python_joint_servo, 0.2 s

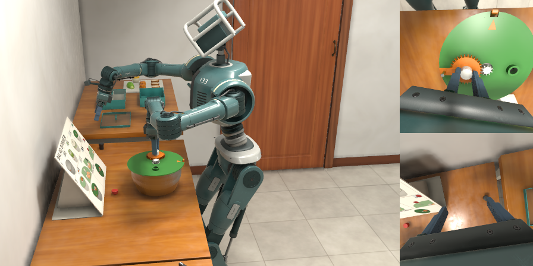R joints 82 52 -76 97 -110 84 49, 552 -277 219, 35 -3 -94, -9 -100 0, 90. L joints 86 27 -94 121 -95 87 -109, 334 55 155, -1 1 -100, 39 92 1, 26. Torso joints 425. Base. Camera 641 1868 1007, -25 -89 -39, -96 27 0
right.servo_j([1.424, 0.915, -1.328, 1.699, -1.911, 1.474, 0.858])
right.gripper.move(0.090)
left.servo_j([1.506, 0.475, -1.637, 2.105, -1.663, 1.526, -1.909])
left.gripper.move(0.026)
torso.move(0.425)
base.move(0.000, 0.000, 0.000)

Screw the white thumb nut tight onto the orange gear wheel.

left.servo_j([1.515, 0.475, -1.646, 2.103, -1.654, 1.517, -2.390])
left.gripper.move(0.024)
